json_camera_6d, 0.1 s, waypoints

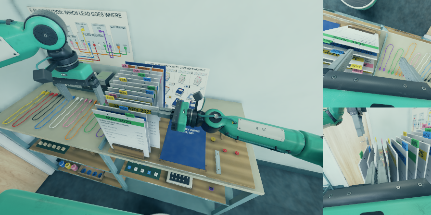R -25 13 506, -97 -17 18, 24 -68 69, 4. L -260 -29 455, 0 71 70, -99 -11 11, 110. Base. Camera 678, 0 -71 -70
{"right": {"position": [-0.025, 0.013, 0.506], "rotation": [-0.004, -0.712, -0.703, 0.245, -0.682, 0.689], "gripper": 0.004}, "left": {"position": [-0.260, -0.029, 0.455], "rotation": [-0.156, 0.694, -0.703, -0.988, -0.108, 0.112], "gripper": 0.110}, "base": [0.000, 0.000, 0.000]}

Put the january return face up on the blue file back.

{"right": {"position": [0.028, 0.019, 0.493], "rotation": [0.006, -0.713, -0.701, 0.245, -0.678, 0.693], "gripper": 0.000}, "left": {"position": [-0.258, -0.030, 0.454], "rotation": [-0.156, 0.695, -0.702, -0.988, -0.110, 0.110], "gripper": 0.110}, "base": [0.000, 0.000, 0.000]}
